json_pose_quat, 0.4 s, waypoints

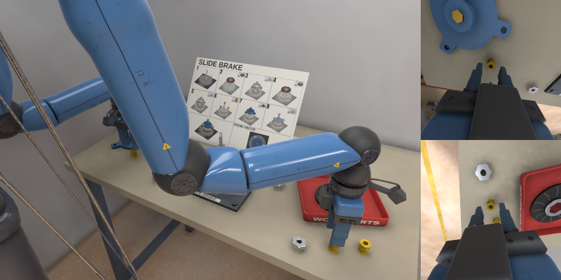R 379 -476 56, 0 0 -100, 87 49 0, 38. L 351 203 52, 0 -1 -100, 20 -98 1, 38. Base. Camera -140 -574 586, 65 56 -52, 63 -77 -4
{"right": {"position": [0.379, -0.476, 0.056], "rotation": [0.003, -0.505, -0.863, -0.001], "gripper": 0.038}, "left": {"position": [0.351, 0.203, 0.052], "rotation": [0.004, 0.995, 0.099, -0.001], "gripper": 0.038}, "base": [0.000, 0.000, 0.000]}

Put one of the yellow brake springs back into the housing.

{"right": {"position": [0.379, -0.479, 0.019], "rotation": [-0.002, -0.502, -0.865, -0.001]}, "left": {"position": [0.352, 0.203, 0.051], "rotation": [0.002, 0.995, 0.099, 0.000]}}
